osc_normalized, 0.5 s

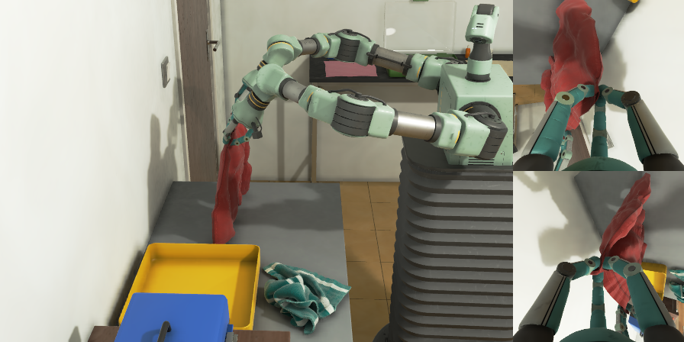R 723 -105 1120, 57 17 -81, -58 78 -24, 3, tips 0 -5 146, 5 7 146, -13 6 146. L 723 101 1120, 56 -17 -81, 49 85 16, 0, tips 0 6 147, 7 -8 148, -7 0 147. Base. Camera 447 1830 1891, 10 -89 -45, -99 -10 -2

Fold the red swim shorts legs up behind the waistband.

[-0.290, 0.002, -0.205, 0.004, 0.026, 0.002, 0.49, 0.000, 0.000, 0.000, 0.000, 0.000, 0.000, 0.000, 0.000, 0.000, -0.288, -0.003, -0.207, 0.006, 0.029, 0.000, 0.36, 0.000, 0.000, 0.000, 0.000, 0.000, 0.000, 0.000, 0.000, 0.000, 0.000, 0.000, 0.000]
